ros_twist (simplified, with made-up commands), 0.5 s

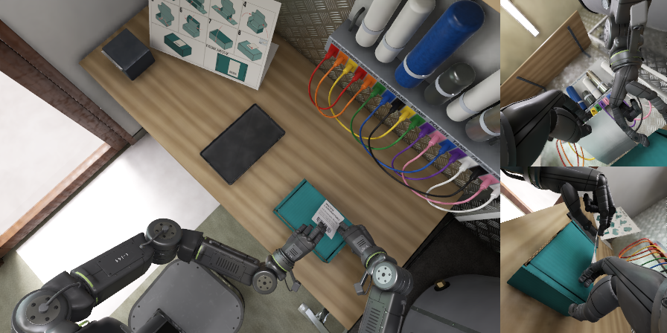R 636 -219 84, 16 2 -99, 27 96 6, 37, tips 13 15 104, 20 64 105, 5 64 105, -8 34 56, -18 33 50. L 595 -135 146, 92 -10 -38, -38 4 -93, 0, tips 12 -36 104, 17 -48 106, 3 -48 106, -9 -36 47, -18 -35 43. Base. Camera 449 -6 1059, 17 14 -98, 64 -77 0

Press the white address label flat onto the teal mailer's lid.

right_twist: {linear: {x: 0.036, y: 0.015, z: 0.046}, angular: {x: 0.00, y: 0.00, z: 0.00}}
right_gripper: {position: 0.036}
right_thumb: {thumb_x: 0.000, thumb_y: 0.000, thumb_z: 0.000}
right_index: {index_x: 0.000, index_y: 0.000, index_z: 0.000}
right_middle: {middle_x: 0.000, middle_y: 0.000, middle_z: 0.000}
right_ring: {ring_x: 0.000, ring_y: 0.000, ring_z: 0.000}
right_little: {little_x: 0.000, little_y: 0.000, little_z: 0.000}
left_twist: {linear: {x: -0.011, y: -0.002, z: -0.003}, angular: {x: -0.01, y: -0.01, z: 0.05}}
left_gripper: {position: 0.000}
left_thumb: {thumb_x: 0.000, thumb_y: 0.000, thumb_z: 0.000}
left_index: {index_x: 0.000, index_y: 0.000, index_z: 0.000}
left_middle: {middle_x: 0.000, middle_y: 0.000, middle_z: 0.000}
left_ring: {ring_x: 0.000, ring_y: 0.000, ring_z: 0.000}
left_little: {little_x: 0.000, little_y: 0.000, little_z: 0.000}
cmd_vel: {linear: {x: 0.000, y: 0.000}, angular: {z: 0.000}}
